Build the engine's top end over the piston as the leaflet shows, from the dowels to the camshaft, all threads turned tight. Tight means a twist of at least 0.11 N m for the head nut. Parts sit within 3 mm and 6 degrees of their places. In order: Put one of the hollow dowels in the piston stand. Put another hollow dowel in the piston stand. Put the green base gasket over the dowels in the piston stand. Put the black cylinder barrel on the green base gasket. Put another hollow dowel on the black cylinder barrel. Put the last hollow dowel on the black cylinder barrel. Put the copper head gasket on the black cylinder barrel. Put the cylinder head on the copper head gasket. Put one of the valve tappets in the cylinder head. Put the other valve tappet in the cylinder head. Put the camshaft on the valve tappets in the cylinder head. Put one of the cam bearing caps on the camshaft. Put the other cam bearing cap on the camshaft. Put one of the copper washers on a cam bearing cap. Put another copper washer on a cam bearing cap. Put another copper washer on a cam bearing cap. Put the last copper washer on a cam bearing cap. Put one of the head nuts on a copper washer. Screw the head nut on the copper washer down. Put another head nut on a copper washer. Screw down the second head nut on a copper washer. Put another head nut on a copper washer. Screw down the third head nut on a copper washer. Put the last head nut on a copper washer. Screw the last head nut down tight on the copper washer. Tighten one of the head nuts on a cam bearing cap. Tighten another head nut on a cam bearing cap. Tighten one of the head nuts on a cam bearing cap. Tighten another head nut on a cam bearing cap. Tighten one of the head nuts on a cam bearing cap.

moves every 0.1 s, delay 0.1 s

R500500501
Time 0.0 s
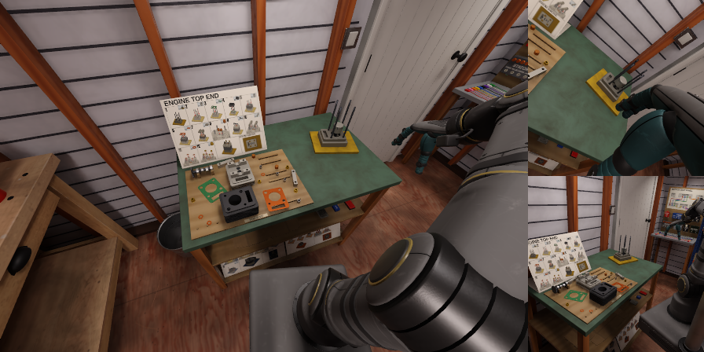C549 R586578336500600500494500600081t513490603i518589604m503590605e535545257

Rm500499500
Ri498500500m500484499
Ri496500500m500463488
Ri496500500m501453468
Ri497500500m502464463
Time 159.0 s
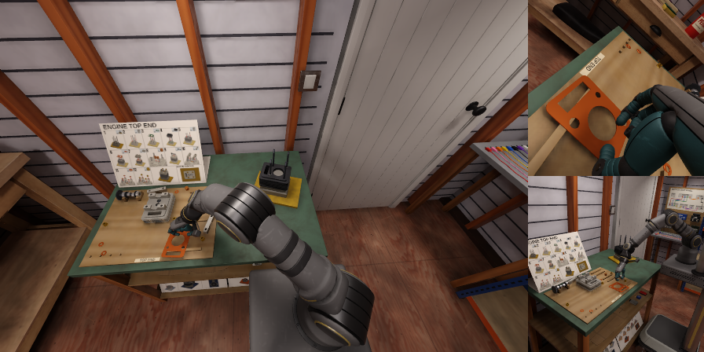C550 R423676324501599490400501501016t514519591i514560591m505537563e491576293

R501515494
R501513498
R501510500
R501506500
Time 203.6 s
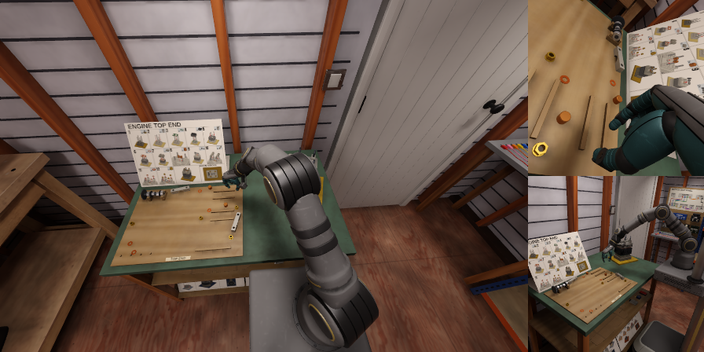C549 R466660372504600498406504533016t513519604i513559605m505537562e513567306

R481520493501489503500
R492516497
R499509500500498501500
hold
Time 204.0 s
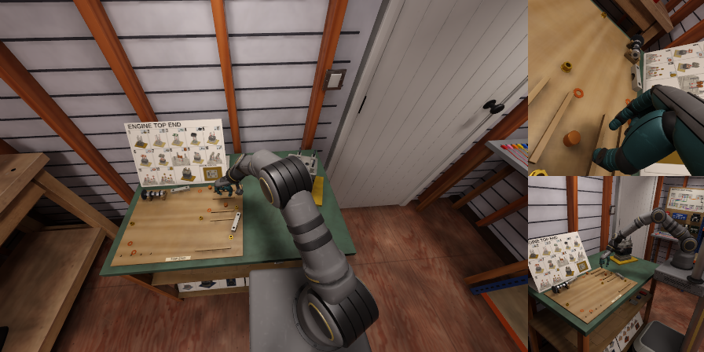C549 R459667369501600500402501520016t513519604i513559605m505537562e511573310

hold
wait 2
R501505494
R500512489
R500516486501501501500
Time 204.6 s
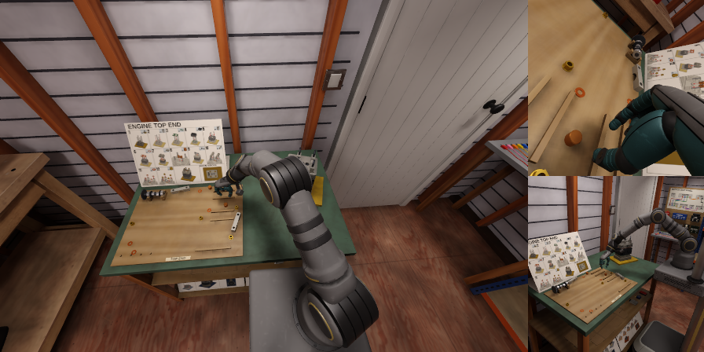C549 R459668369501600499402501519016t513519604i513559605m505537562e511574311

R499517487
R500516491
R500515495
R501513499e496507504
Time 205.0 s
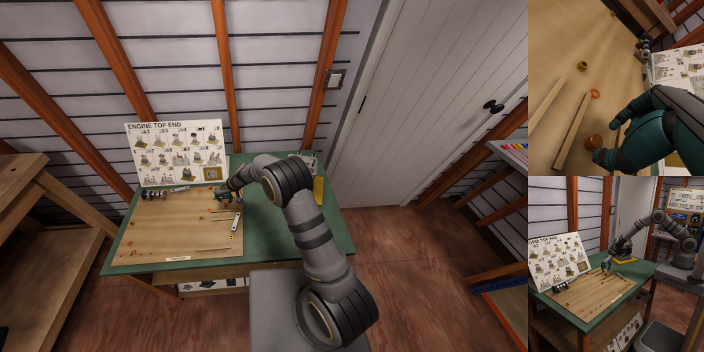C549 R458674364500600500402500520016t513519604i513559605m505537562e512574312

R501510500
hold
hold
R501500500
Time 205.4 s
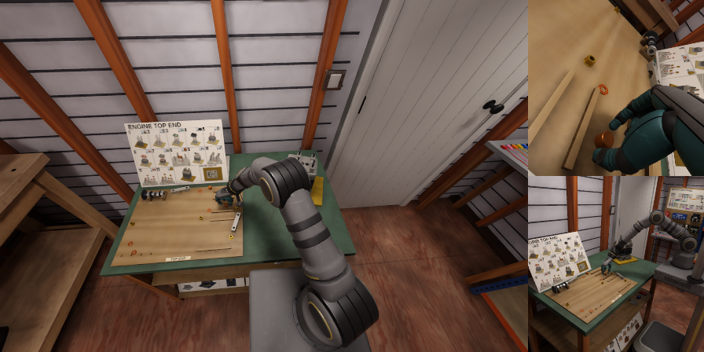C550 R454680364500600500402500520016t513519604i513559605m505537562e507578313

Rt500503500i500497500
Rt500506500i500495500
Ri500495500
Rt500505500i500495500
Rt500504500i500495500
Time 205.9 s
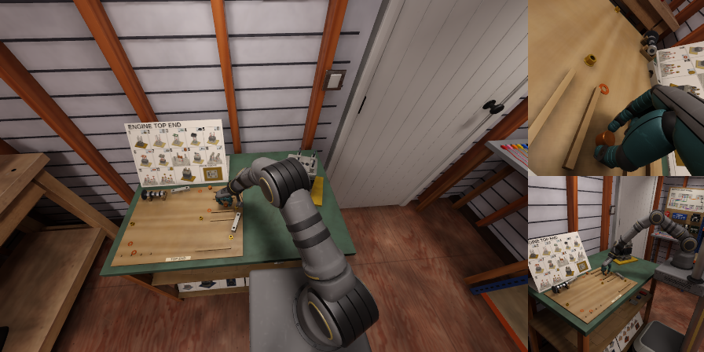C550 R455681364500600500402500520010t513524604i513555605m505537562e507578313

Rt500504500i500494500
Rt500501500i500498500
Rt500505498i501494497m500500499
Rt501511497i502489496m500500497
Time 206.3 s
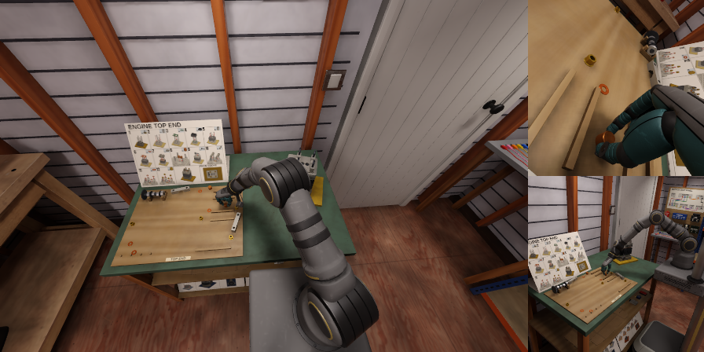C550 R454681364500600500402500520006t513526605i513552606m505537562e507578313

Rt501514495i502487495
Ri502488496m500500497
Rm500500497
Ri502487496
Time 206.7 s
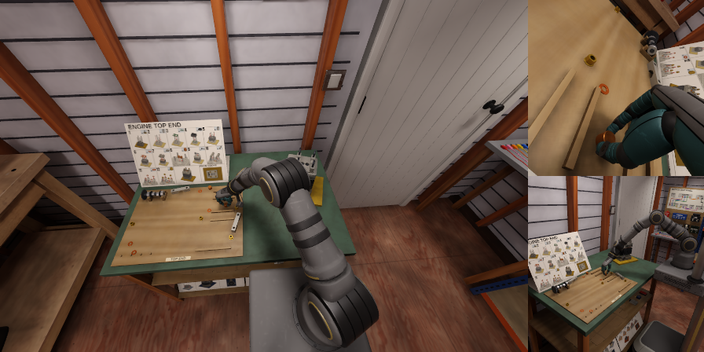C550 R455681364500600500402500520004t513527604i513551605m505537560e507578313

Rm500500497
hold
hold
R501493500m500500498
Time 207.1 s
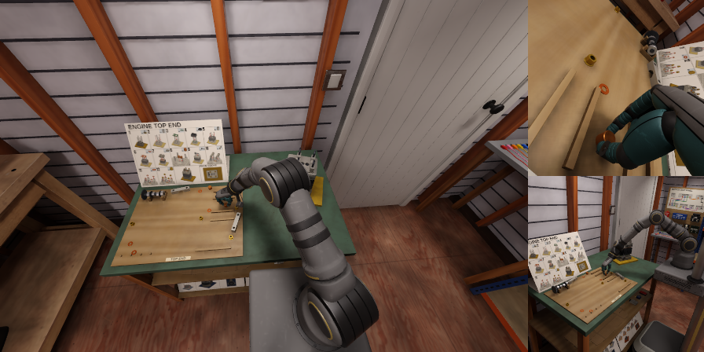C550 R455681364500600500402500520004t513527604i513551605m505537556e507578313

R501487500
R501482500
R501482500m500501498
R501487500
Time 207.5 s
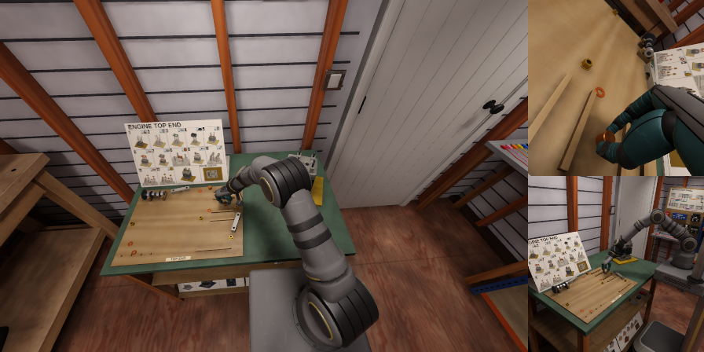C550 R454677364500600500402500520004t513527604i513551605m505537554e508576312

hold
hold
hold
B500501500
B500507500
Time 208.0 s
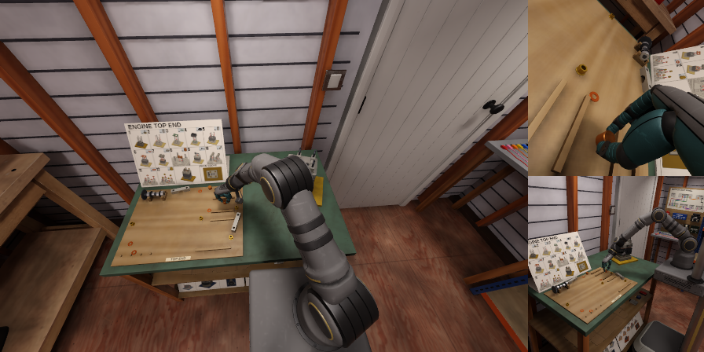C550 R455674364500600500402500520005t513527604i513551605m505538553e508575310

B500518500
B500532500
B499545500
R498500500 B499555499
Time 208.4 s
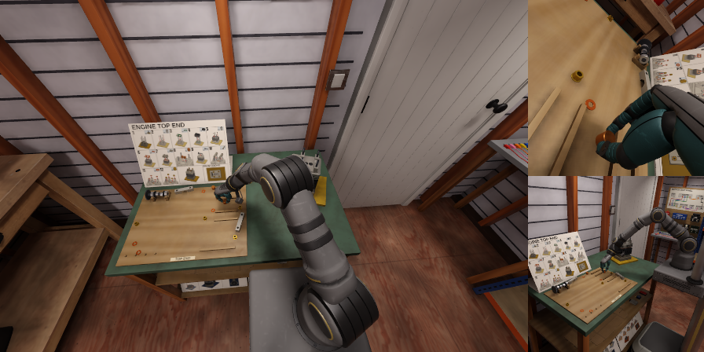C549 R457674363500600500402500518005t513527604i513551605m505538553e511575310

B500561499
B500565500
B499565500
B499563499
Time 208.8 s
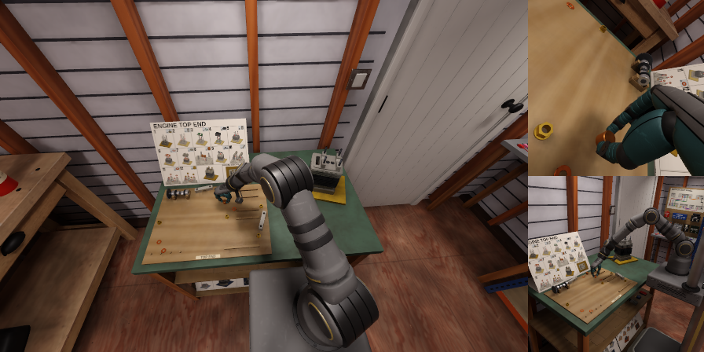C549 R455673363500600500402500519005t513527604i513551605m505538553e509573310

B500557499
B500549500
B500538500
B500525500
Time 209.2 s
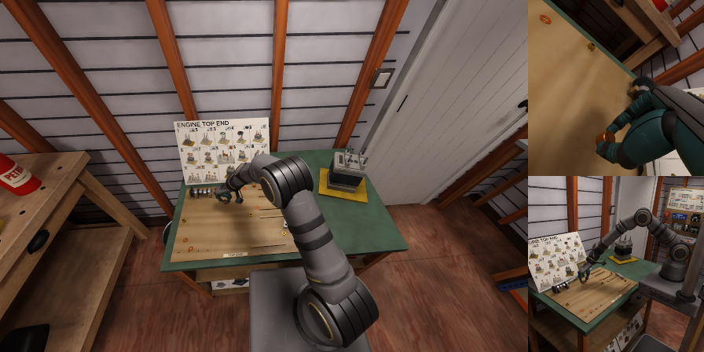C550 R458673360500600500402500519005t513527604i513551605m505538553e513573307

B500511500
hold
hold
hold
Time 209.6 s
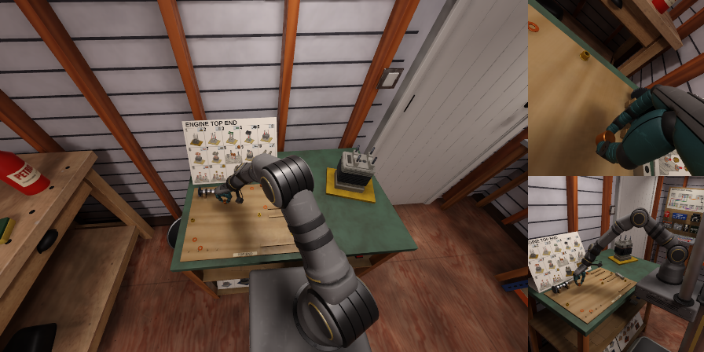C549 R458669362500600500402500518005t513527604i513551605m505538553e513570309

hold
hold
hold
R511495502500503500500
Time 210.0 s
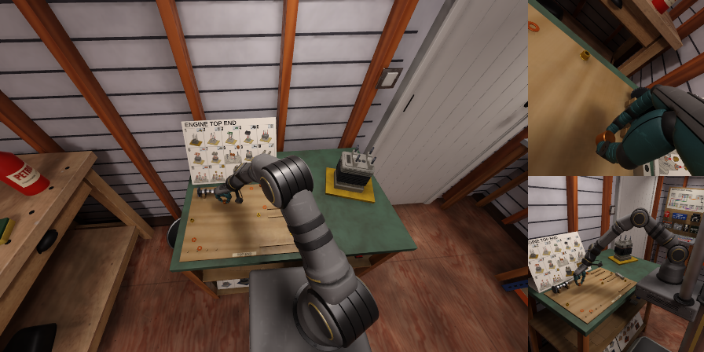C549 R456673364500600500402500518005t513527604i513551605m505538553e511573311

R522491504500507500500
R538484508500512500500
R550480510500515500500
R561476513500518500500
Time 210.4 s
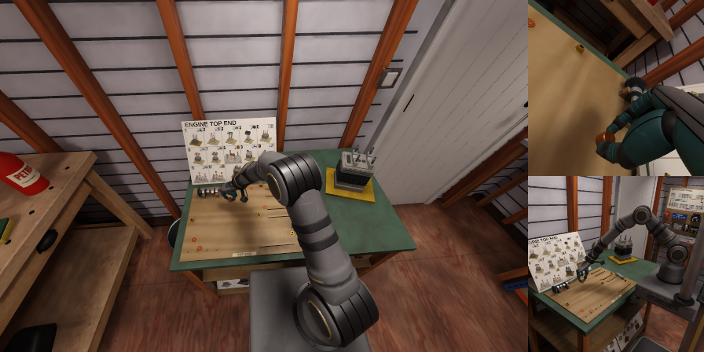C549 R465669366500600500404500528005t513527604i513551605m505538553e514570310

R568474514500520500500
R571472515500522500500
R572471515500522500500
R572471515500523500500e518482481
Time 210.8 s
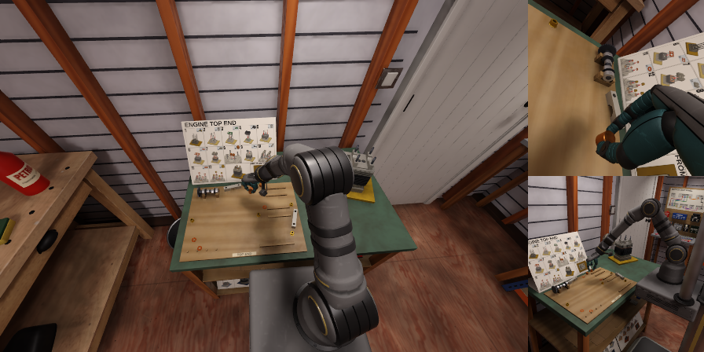C549 R488660371500600501413499550005t513527604i513551605m505538553e524561305

R572472515499522500500e515485482
R572472515499522500500
R572471515500522500500
R572471515500523500500
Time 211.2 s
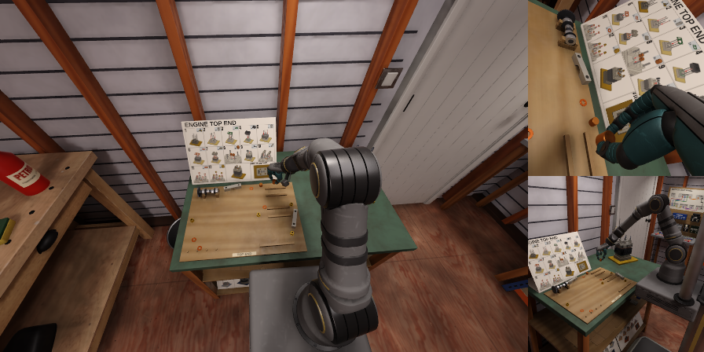C549 R513650377500600500430500571005t513527604i513551605m505538553e530556299

R572471515500523499500
R572472515500522499500
R572472515500522499500
R572472515500522500500
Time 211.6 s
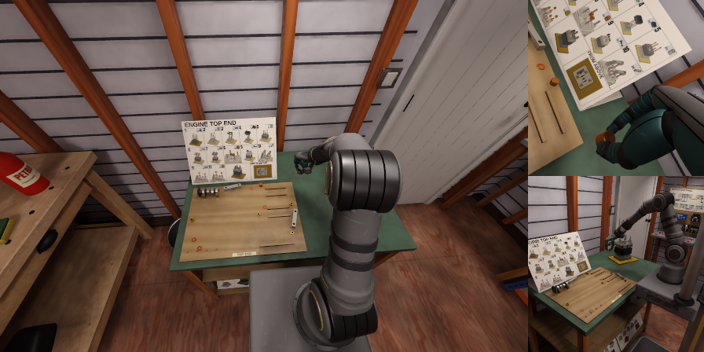C549 R538640382500600501452500588005t513527604i513551605m505538553e535553296

R572472515500523500500
R572472516500523500500e506506511
R572471515500522499500e506509515
R572471516500522499500t500512497i502486495
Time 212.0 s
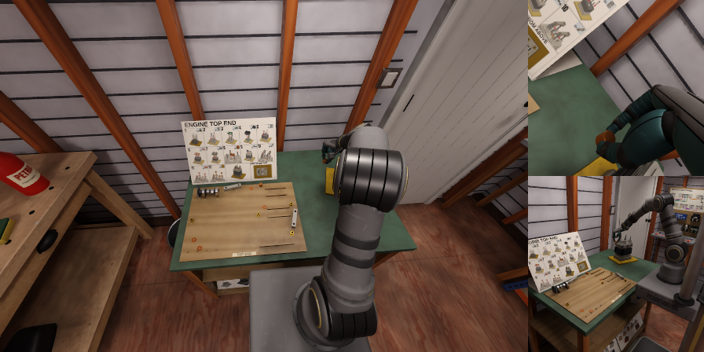C549 R563630388500600500478500598005t513527604i513551605m505538553e538554298

R572472515500522499500
R571477515500522500500
R568483514500521500500
R560490513501519500500
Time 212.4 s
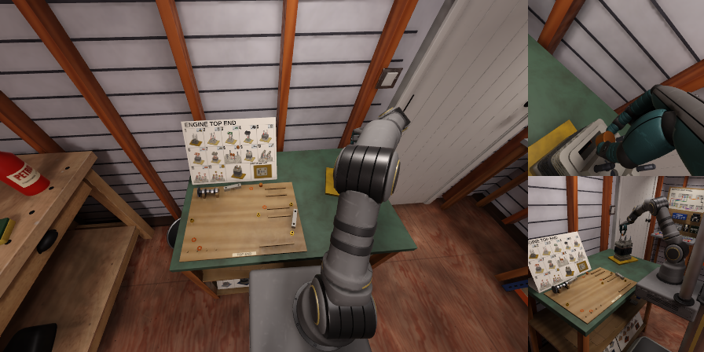C549 R588621393500600500504500600005t512527604i513551605m505538553e542559305

R549497510501516499500
R532505507501510499500
R517512503500505499500
R506511502
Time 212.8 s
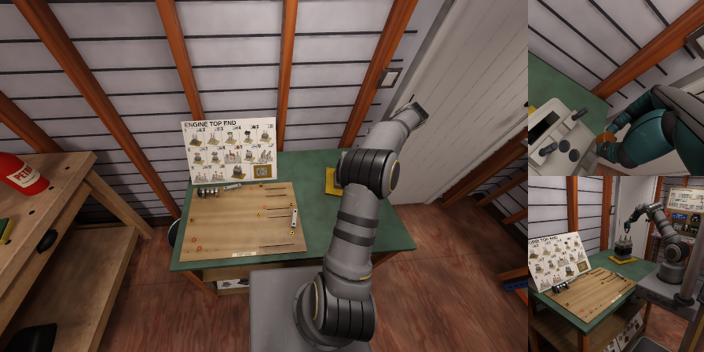C549 R604621396500600500522500598005t512527604i513551605m505538553e549567312

R502506500500501500500
R500501500
hold
hold
hold
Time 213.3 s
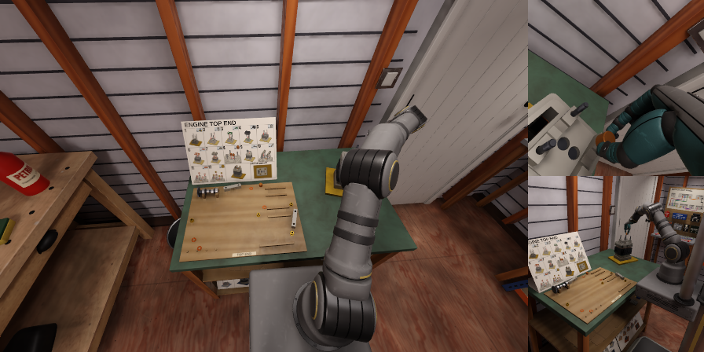C549 R605623396500600500523500597005t512527604i513551605m505538553e549568313

hold
R499508500499500496500
R498516500499500492500
R497524501498499488500
R496526501497499487500
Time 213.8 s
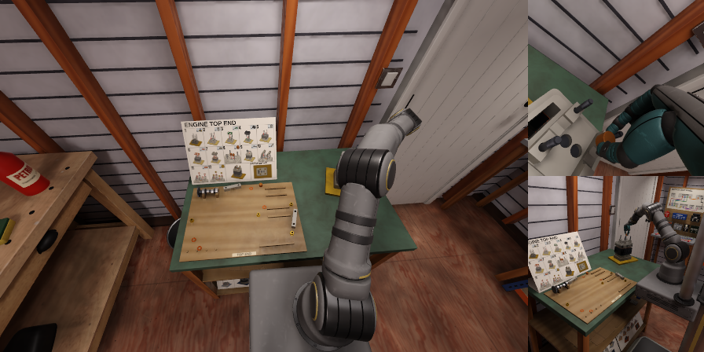C549 R605626396506600499523499597005t512527604i513551605m505538553e548568313

R497524500497500489500
R498519500498500492500
R499514500e493504505
R500512500
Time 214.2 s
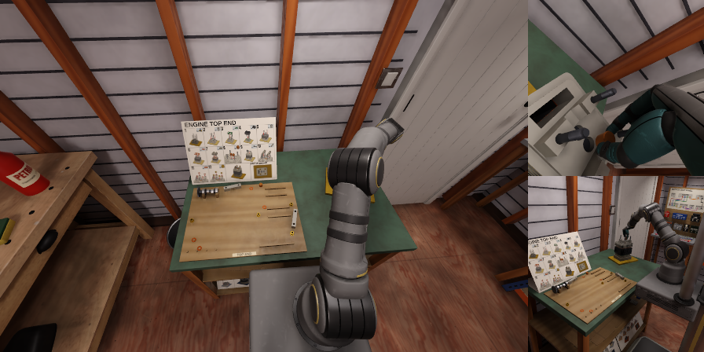C549 R604634396518598496522499598005t512527604i513551605m505538553e544568314

R500508500t502513496
hold
hold
hold
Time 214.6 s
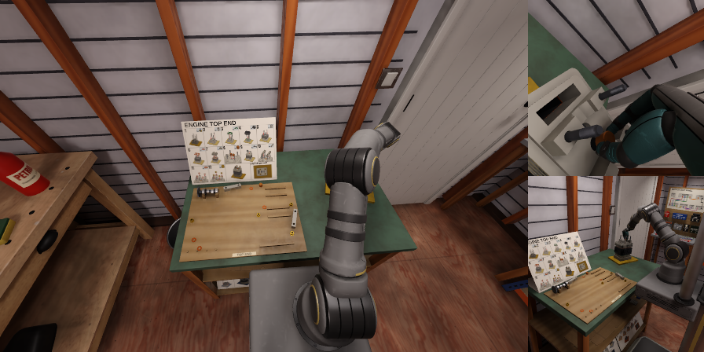C549 R604637396519598496522499598005t513527604i513551605m505538553e543569315

R501501500
R502502500
R502503500
R501503500
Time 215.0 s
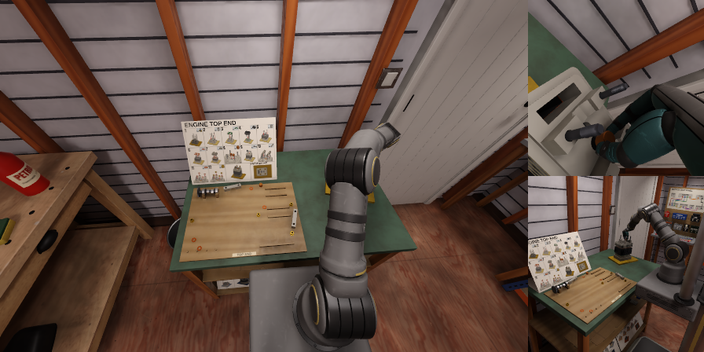C549 R604638396519598496522499598005t513527604i513551605m505538553e543569315

R501503500
R501503499
hold
R500501500
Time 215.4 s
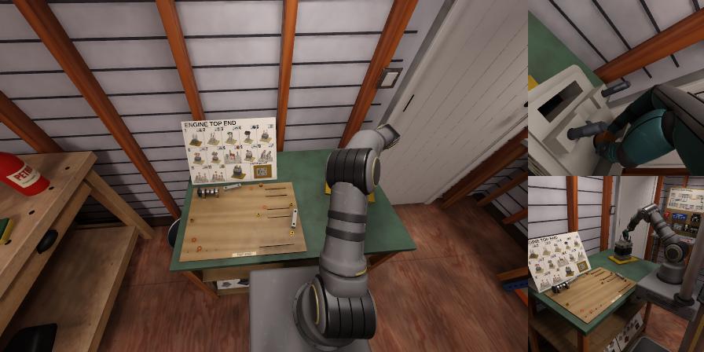C549 R605639396519598496522499598005t513527604i513551605m505538553e543570315

R499500501
R498500501
R497500501
R497500500
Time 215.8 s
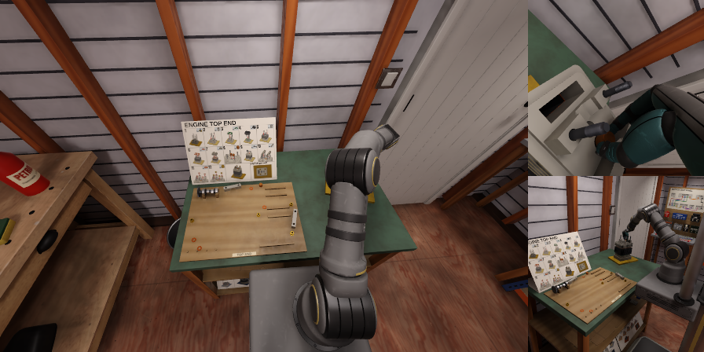C549 R604639396519598496522499598005t513527604i513551605m505538553e543570316

R497500500
hold
R500500501500500502500
R501500500501500504500
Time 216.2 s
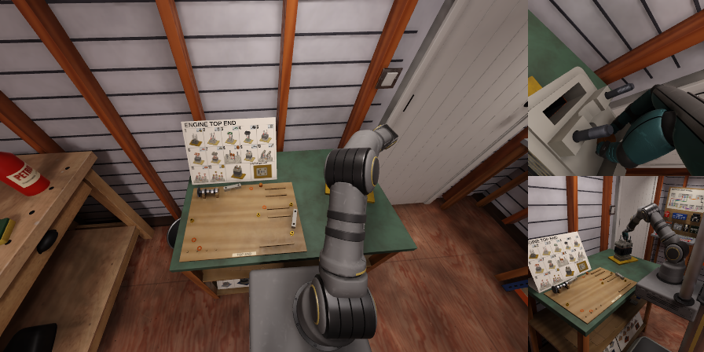C549 R604639396519598496522499598005t513527604i513551605m505538553e543570315

R502501500501500505500
R502501500502500506500
R501501500501500506500
R501501500501500505500
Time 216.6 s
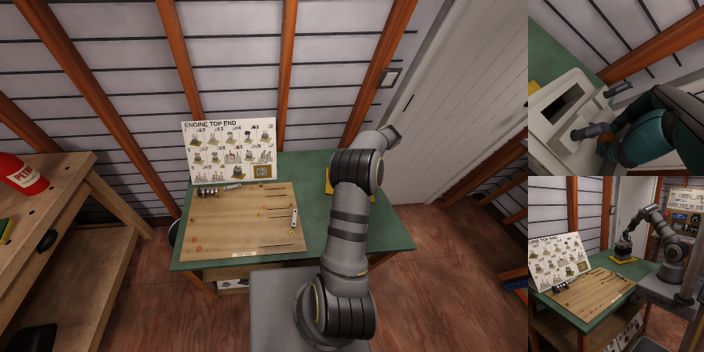C549 R604639396513599498522499598005t513527604i513551605m505538553e545570315

R501501500501500504500
hold
R500500500
hold
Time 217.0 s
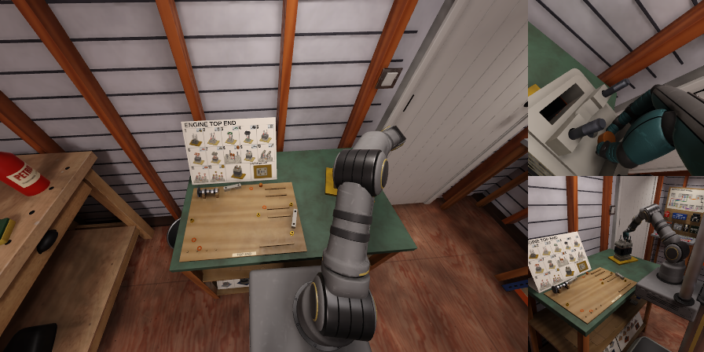C549 R604640396508600499522499597005t513527604i513551605m505538553e547570315

hold
hold
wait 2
R499500501
hold
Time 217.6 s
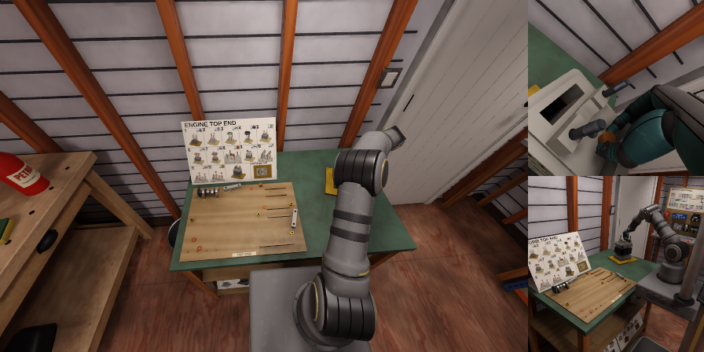C549 R604640396508600499522499597005t513527604i513551605m505538553e547570315

hold
hold
Rt501507498i501493498
Rt501500500i500499500
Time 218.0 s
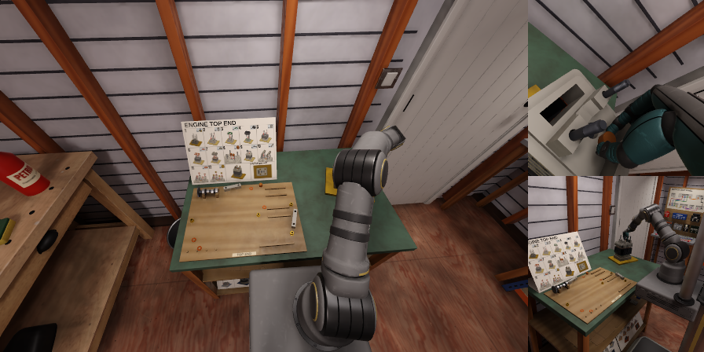C549 R604640397508600499522499597005t512527604i513551605m505538553e547570315

R500500500t500499500i500501500
Rt500499500i500502500
Rt500498500i500502500
Rt500497500i500503500
